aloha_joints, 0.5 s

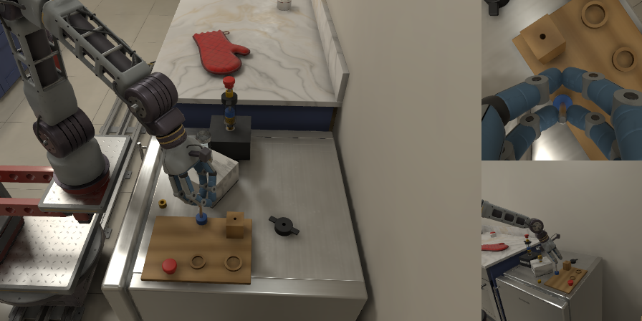R joints 33 4 112 0 38 89, 768 -286 113, 36 -23 -91, -53 -85 0, 0, tips 18 -6 147, 18 7 148, -18 11 148, -18 -10 147. Torso joints 222. Base. Camera 872 -805 746, -3 71 -70, 100 4 0
[0.569, 0.073, 1.961, 0.006, 0.670, 1.560, 0.00, 0.018, -0.006, 0.147, 0.018, 0.007, 0.148, -0.018, 0.011, 0.148, -0.018, -0.010, 0.147, 0.222, 0.000, 0.000, 0.000]

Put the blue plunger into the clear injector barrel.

[0.566, 0.043, 1.889, 0.006, 0.771, 1.559, 0.00, 0.018, 0.000, 0.145, 0.018, 0.001, 0.144, -0.018, 0.005, 0.145, -0.018, -0.006, 0.145, 0.222, 0.000, 0.000, 0.000]
